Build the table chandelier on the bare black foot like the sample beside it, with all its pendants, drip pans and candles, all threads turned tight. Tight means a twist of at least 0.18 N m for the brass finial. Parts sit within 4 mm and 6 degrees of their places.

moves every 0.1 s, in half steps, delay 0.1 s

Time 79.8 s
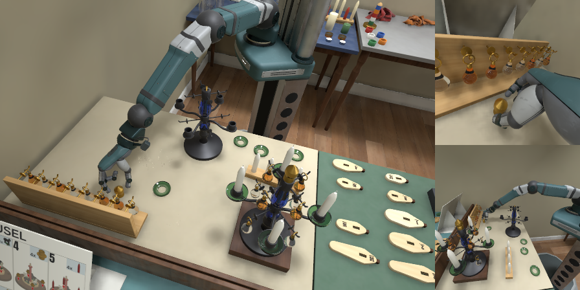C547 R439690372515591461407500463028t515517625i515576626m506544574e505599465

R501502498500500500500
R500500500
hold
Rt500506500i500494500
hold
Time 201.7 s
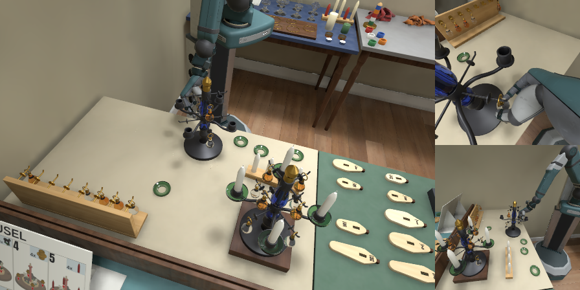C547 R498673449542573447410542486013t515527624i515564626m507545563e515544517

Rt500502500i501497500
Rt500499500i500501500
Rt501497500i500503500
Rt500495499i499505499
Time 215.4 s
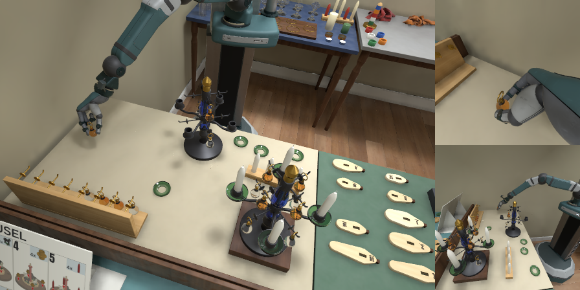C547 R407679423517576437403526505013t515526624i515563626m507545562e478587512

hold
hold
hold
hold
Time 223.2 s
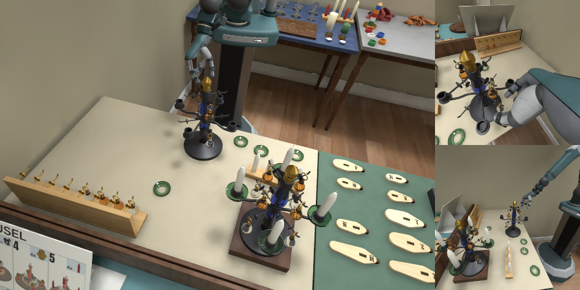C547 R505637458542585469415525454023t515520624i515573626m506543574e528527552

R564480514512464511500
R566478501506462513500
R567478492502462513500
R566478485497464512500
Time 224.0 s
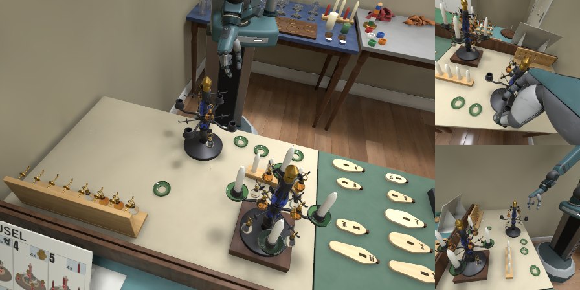C547 R531628455534593489445510417023t515520624i515573626m506543574e533525558

R574484483492464514500
R576488488495464513500
R580490493495464513500
R582494498497464512500
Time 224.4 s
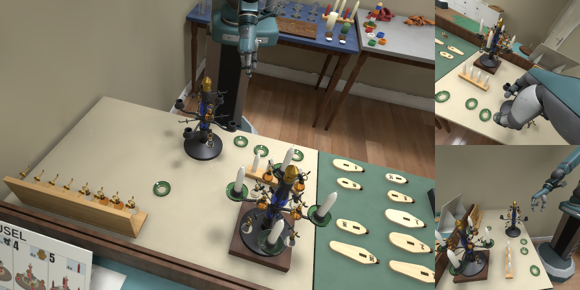C547 R546626452526596493469502405023t515520624i515573626m506543574e535525557

R581496503497464512500
R582498506499464513500
R582500510500464512500
R576502512500468512500
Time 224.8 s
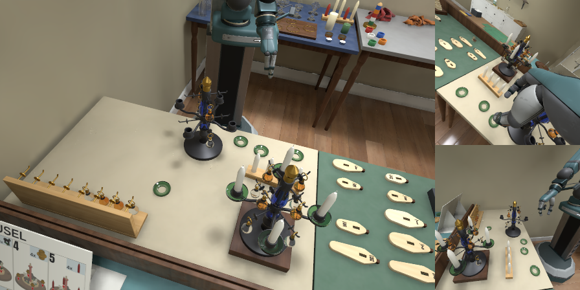C547 R561625453518598499494500400023t515520624i515573626m506543574e537526556

R563504511501472510500
R539502509501484505500
R517500503
hold
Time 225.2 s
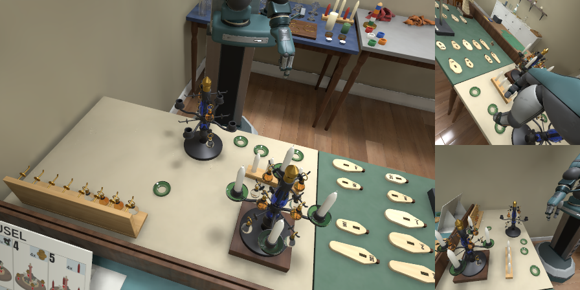C547 R570626455513599501507500400023t515520624i515573626m506543574e539526555

hold
hold
B500500492
B500500478
R498500499 B500500461
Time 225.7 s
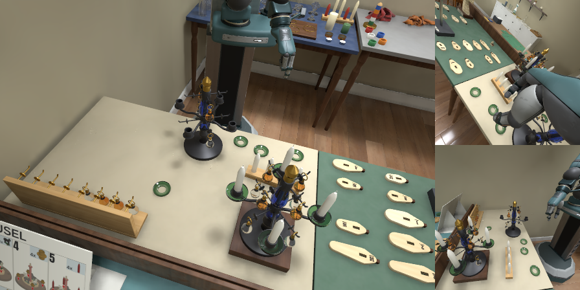C547 R568626454513599501506500400023t515520624i515573626m506543574e538526555

B500500448
R497500501 B500500437
R497500501 B500500429
B500500426
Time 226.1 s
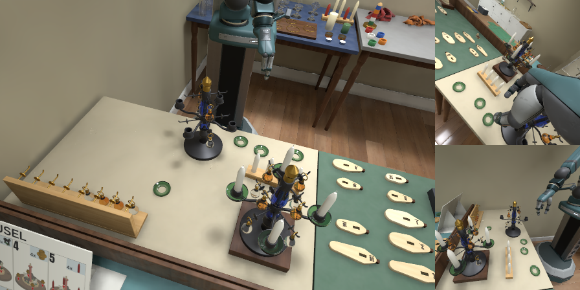C547 R546626451513599499490500401023t515520624i515573626m506543574e532526555

B500500426
B500500431
B500500439
B500500450
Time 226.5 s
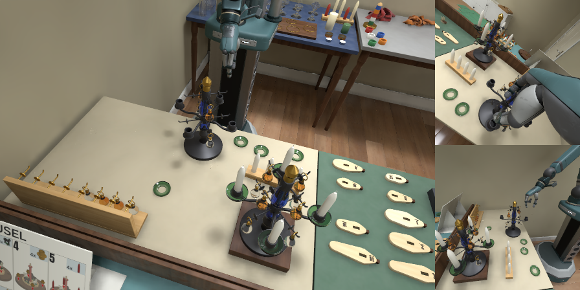C547 R518626451513599496469500405023t515520624i515573626m506543574e526526556

R500500500 B500500463
B500500479
R502500501 B503500490
R503500499 B512500488
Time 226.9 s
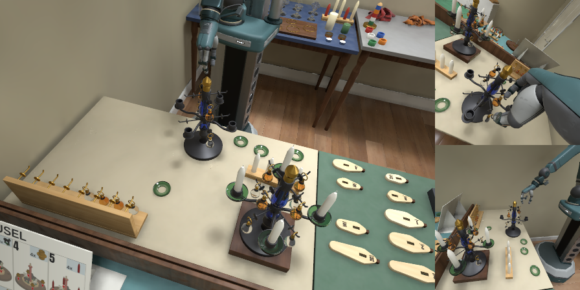C547 R505626453512599495461500408023t515520624i515573626m506543574e523526556

B525500474
R494502494 B539499457
B551497444
B558497436
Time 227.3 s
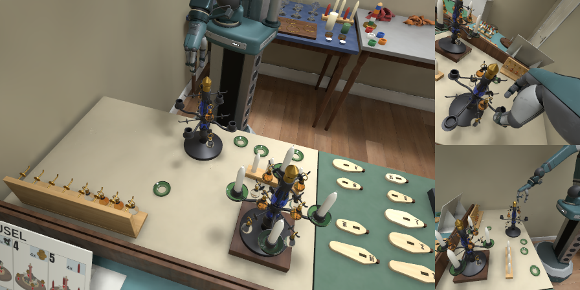C547 R488625446512599494453500412023t515520624i515573626m506543574e512526545

R497502501 B562496434
R499500502 B563496433
B560496435
B554497444
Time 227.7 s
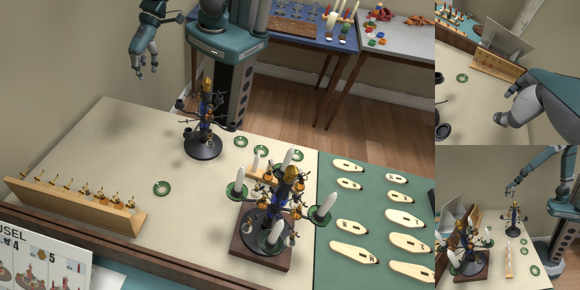C547 R447626436510599492436500423023t515520624i515573626m506543574e491526529

B544498454
B532499467
R503498502 B517499481
hold
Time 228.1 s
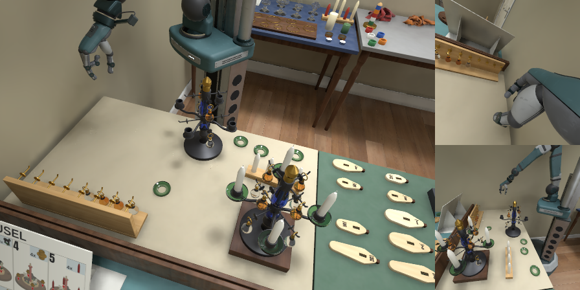C547 R419626434510599491427501431023t515520624i515573626m506543574e477526521

R505498503
hold
hold
hold
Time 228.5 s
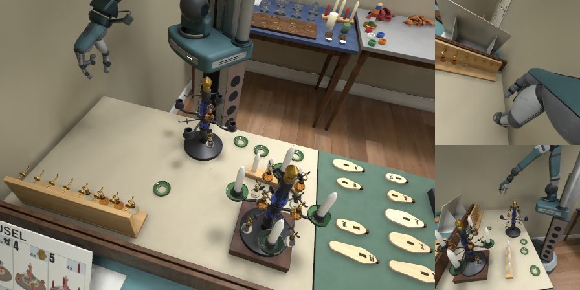C547 R420626434509599490427500431023t515520624i515573626m506543574e477526521

hold
R512512479506484506500
R525526457511466513500
R536536438515452518500
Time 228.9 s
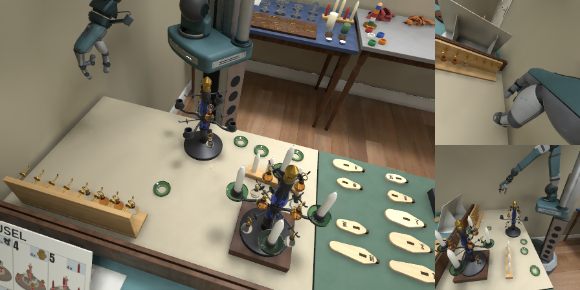C547 R421627432507600494433500426023t515520624i515573626m506543574e476527518

R543538430516446521500
R547542426515444522500
R548544424514444524500
R550544425514442524500
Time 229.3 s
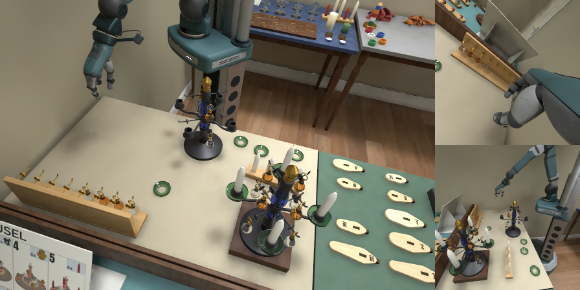C547 R428636418492600505465502406023t515520624i515573626m506543574e472531505

R550544425514442524500
R550544425511444525500
R552546426511444525500
R552546426510444527500
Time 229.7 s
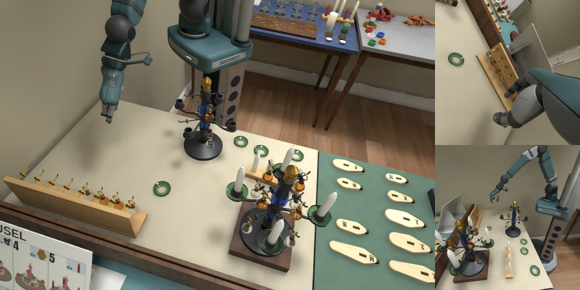C547 R438646400468595507510511401023t515520624i515573626m506543574e472538491

R552546426510444527500
R552546426510444527500
R552548426510444527500
R550548425507444527500
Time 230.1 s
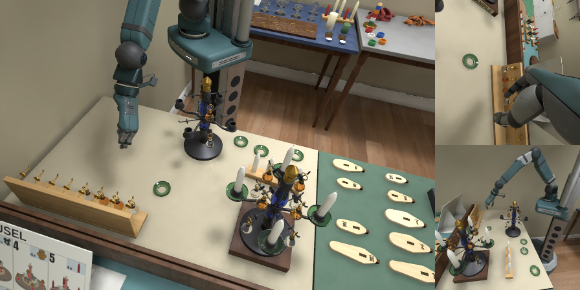C547 R446654386452588499541522412023t515520624i515573626m506543574e474549477

R550548425507444527500
R552548426507444527500
R550550425505444528500
R549550427505444528500
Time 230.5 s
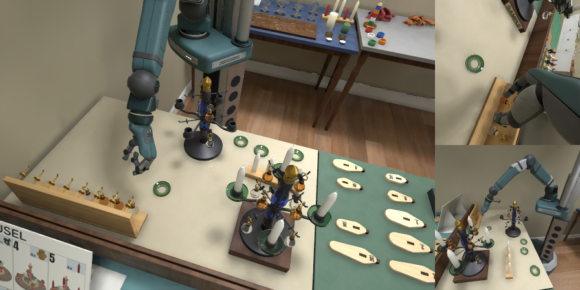C547 R457666368438576479569540440023t515520624i515573626m506543574e478562465

R547546430506446526500
R538538441503456523500
R528528459502468517500
R515514478499482509500
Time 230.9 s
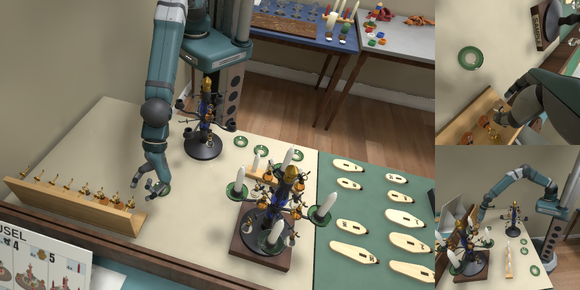C547 R464673355436567463577553464023t515520624i515573626m506543574e481576457

R507504492
hold
hold
R491510495500502500500
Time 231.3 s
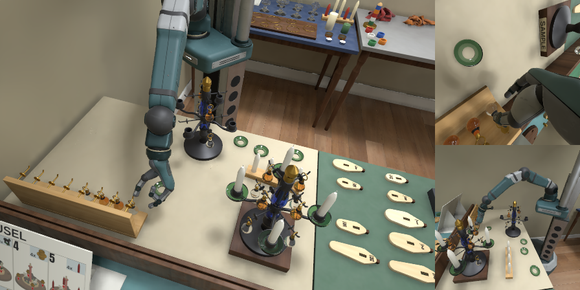C547 R465674354437566459577555468023t515520624i515573626m506543574e482577457

R481520489501504498500
R472530484501506498500
R472530481
R477526487500502500500
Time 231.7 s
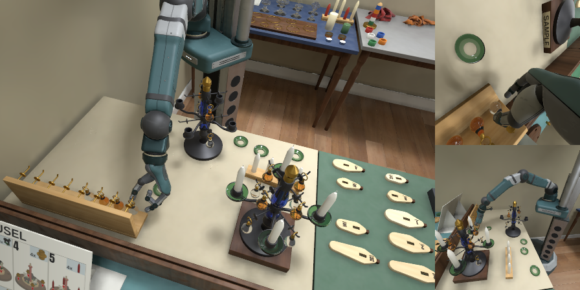C547 R461679351436566462577554466023t515520624i515573626m506543574e480584454

R484516491500502500500
R491506495
hold
hold
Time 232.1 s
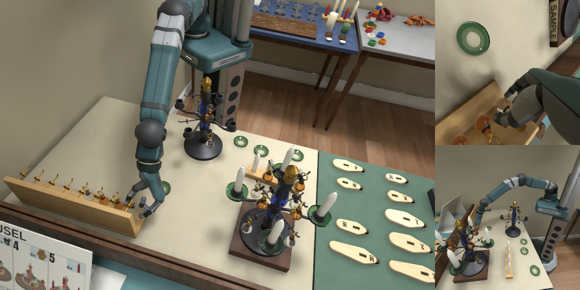C547 R458682349435566462576554465023t515520624i515573626m506543574e479588454

hold
Rt500505500i500493500
hold
Rt500505500i500493500
Rt500504500i500493500
Rt500504500i500493500
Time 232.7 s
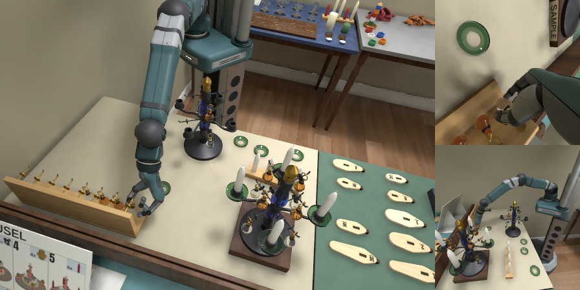C547 R458682349435566462576554465015t515525624i515567626m506543574e479587454

Rt500502500i500496499
Rt500506498i501494497m500500498
Rt500509498i501492497m500500497
Ri501493498
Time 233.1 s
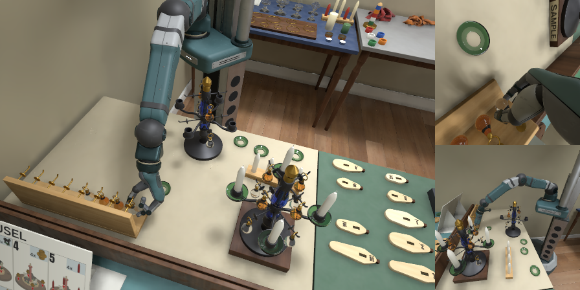C547 R458682349435566462576554465013t515525624i515564625m506544573e479587454

Rt501509498i501491498m500500497
Rm500500497
Rm500500497
hold
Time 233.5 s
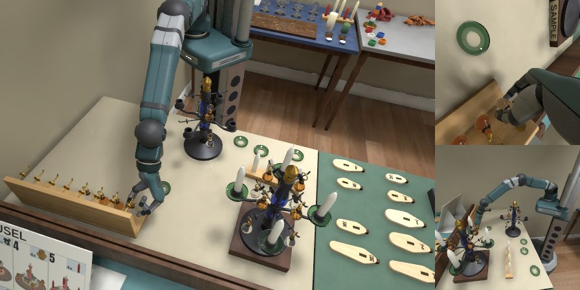C547 R458682349435566462576554465013t515526624i515564626m506544569e479587454

R500496504m500500497
R503486511
R505482519
R508488526m500500497
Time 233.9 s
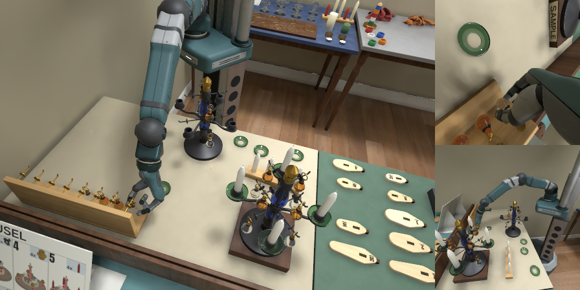C547 R459680351435566462576554465013t515526624i515564626m506544566e479584455

R512494528502502497500
R518492524504508493500
R527486520507518488500m500501498
R542478515511528481500
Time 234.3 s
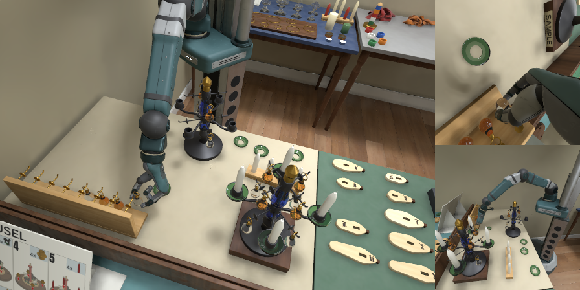C547 R462678356436569466577552463013t515526624i515564626m506544564e480578457

R555474513517538475500
R564468514518546473500
R566466513519550474500
R568466514521552475500
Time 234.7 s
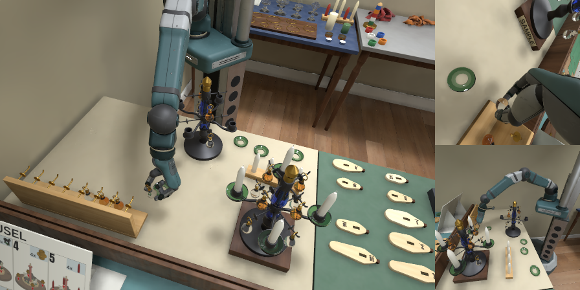C547 R474673360443582491572544446013t515526624i515564626m506545562e485578456

R565468515522552478500
R565470515520554481500
R562470513519552483500
R555476513519546488500
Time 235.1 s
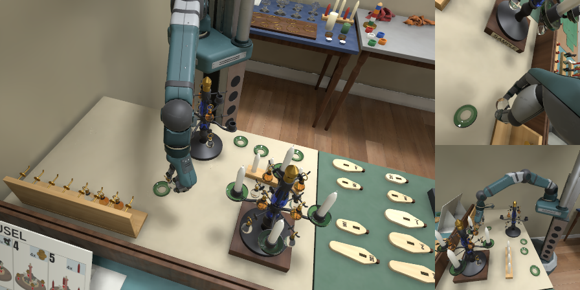C547 R488666364459588523554544428013t515526624i515564626m506545562e490582455

R539482509514532492500
R518492506506516497500
R505496503
hold
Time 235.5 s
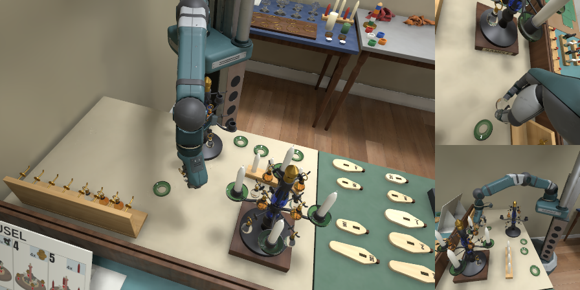C547 R495663366469588537542547422013t515526624i515564626m506545562e492585454

R500500500
B500500497
B500500489
B500500476
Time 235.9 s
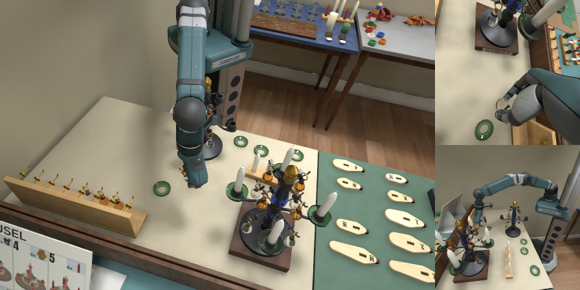C547 R494663366470588537542547422013t515526624i515564626m506545562e491585454

R496500500 B500500463
B500500451
B500500442
R499498502 B500500433
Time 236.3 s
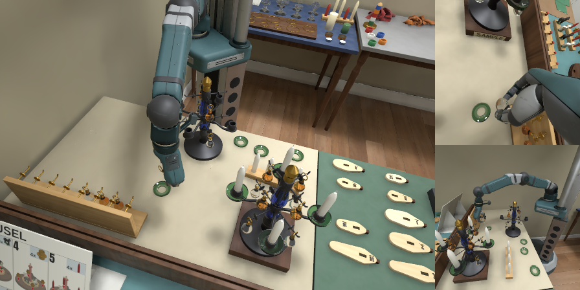C547 R473664368474588540532547418013t515526624i515564626m506545562e478585456

R497498501 B500500427
B499500423
B499500421
B499500420
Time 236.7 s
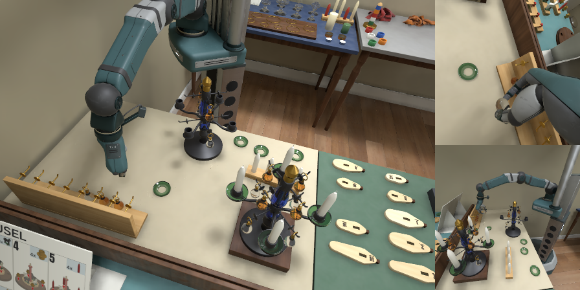C547 R436663377483588545514547413013t515526624i515564626m506545562e459585463

B499500422
B499500428
B499500434
B499500442
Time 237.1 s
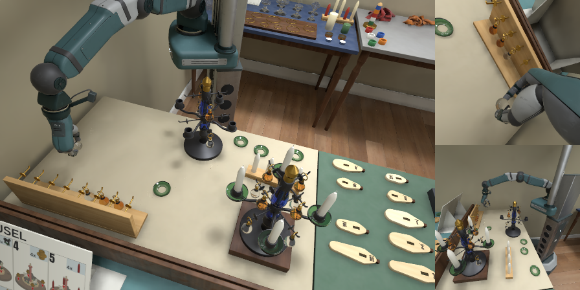C547 R400663396493588548495547412013t515526624i515564626m506545562e443585473

R500500500 B499500452
B499499463
R503500499 B499499476
B499499488
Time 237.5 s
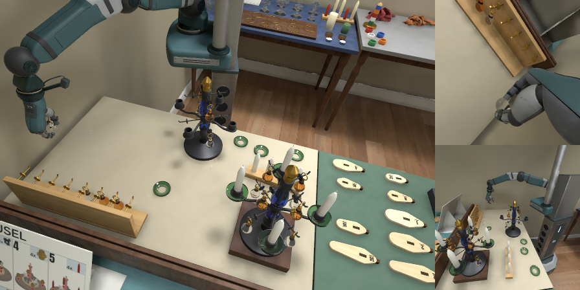C547 R382663410500588548483547413013t515526624i515564626m506545562e435585480

R504498498 B495499494
B487500491
B477500481
R501498503 B467501468
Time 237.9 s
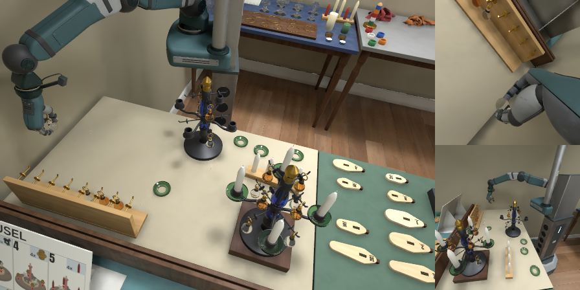C547 R384664411501588548482547414013t515526624i515564626m506545562e439585481

B457502457
R498500503 B449503450
B442503446
R502498501 B436504443
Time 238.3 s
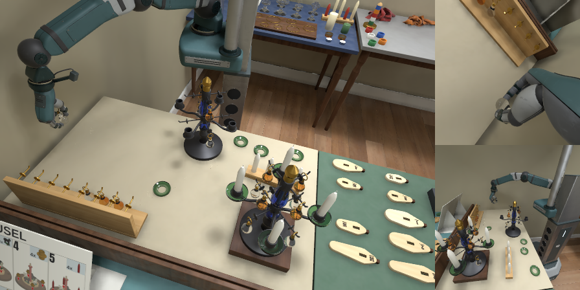C547 R390664424506588548472547416013t515526624i515564626m506545562e452585487

B432505440
B429506439
B429506441
R500500500 B429506444
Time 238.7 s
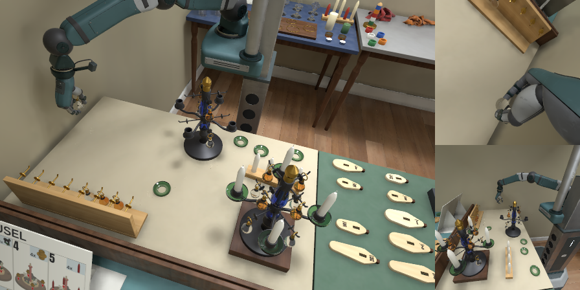C547 R401663442514588546458547422013t515526624i515564626m506545562e472585493

B432505448
B436505453
B443504458
B450504464
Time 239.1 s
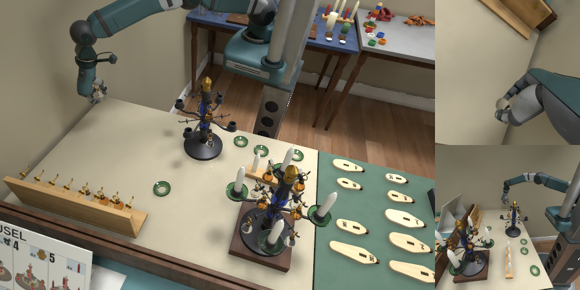C547 R412663454520588544448547429013t515526624i515564626m506545562e492585495

R498500499 B459503472
R498500499 B468503479
B478502487
R501500498 B488502495
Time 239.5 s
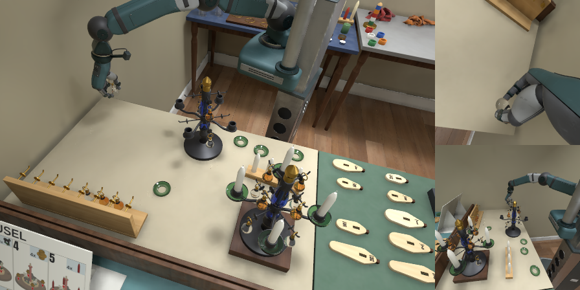C547 R420663461524588542442547434013t515526624i515564626m506545562e502585495

hold
hold
hold
R499500502
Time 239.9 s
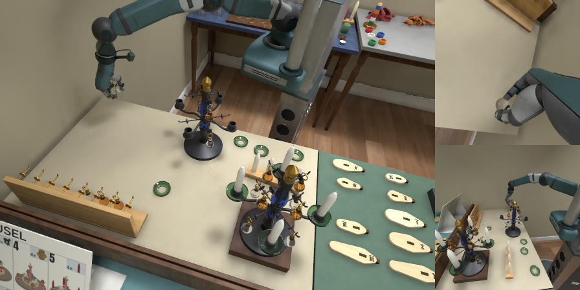C547 R422663459524588542442547433013t515526624i515564626m506545562e503585494

hold
hold
hold
hold
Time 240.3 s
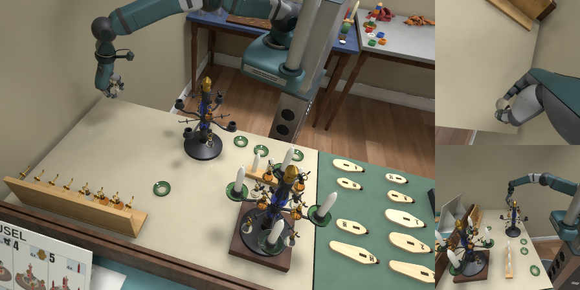C547 R422663460524588542442547434013t515526624i515564626m506545562e503585494

hold
R511500493499514495500 B500500500
R523502483500530488500
R537506475501544482500
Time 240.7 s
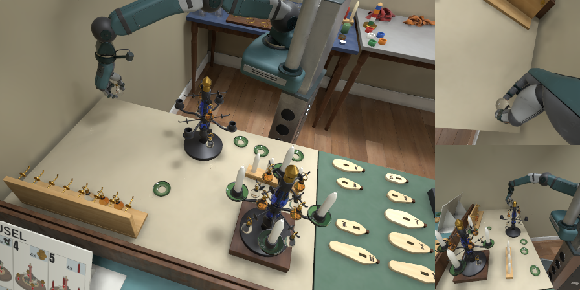C547 R424664458531587539437549440013t515526624i515564626m506545562e503586493

R546508469502554480500
R550508464505558480500
R552506465508560479500
R554508466512562479500
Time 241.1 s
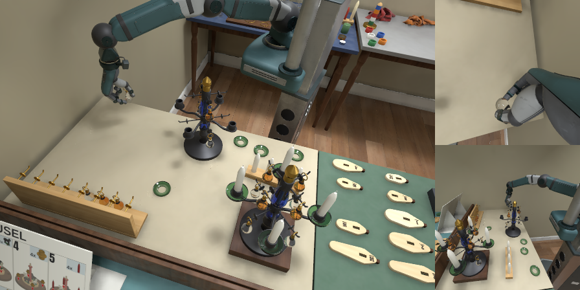C547 R435665451556579523427561470013t515526624i515564626m506545562e504589490

R557508466514562480500
R557508466516560484500
R557506466520560486500
R559508465521560487500
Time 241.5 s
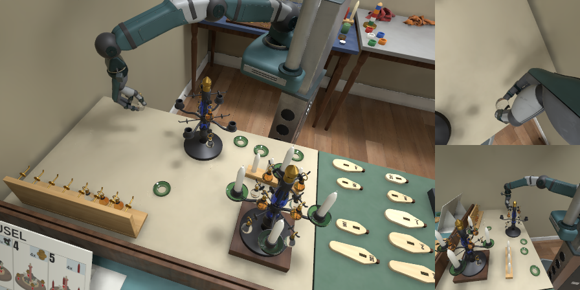C547 R448666443571570503430571510013t515526624i515564626m506545562e506589485

R560508463525560489500
R560506463528558491500
R560506463532556493500
R563506462534556494500
